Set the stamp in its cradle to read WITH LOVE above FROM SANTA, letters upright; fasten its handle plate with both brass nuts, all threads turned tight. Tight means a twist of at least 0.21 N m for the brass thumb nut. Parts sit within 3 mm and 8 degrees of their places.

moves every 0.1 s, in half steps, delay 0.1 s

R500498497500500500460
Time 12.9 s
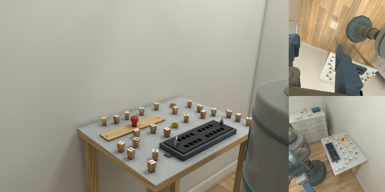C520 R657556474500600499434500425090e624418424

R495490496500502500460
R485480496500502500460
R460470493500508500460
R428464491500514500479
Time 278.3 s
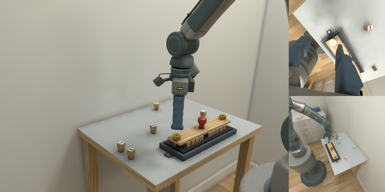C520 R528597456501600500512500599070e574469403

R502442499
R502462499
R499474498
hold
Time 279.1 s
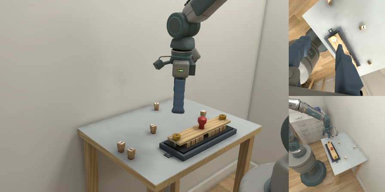C520 R528585456501600500512500599070e579467397

hold
hold
hold
hold
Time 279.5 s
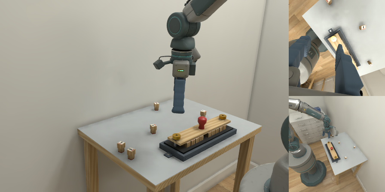C520 R528585456501600500512500599070e579467397

done
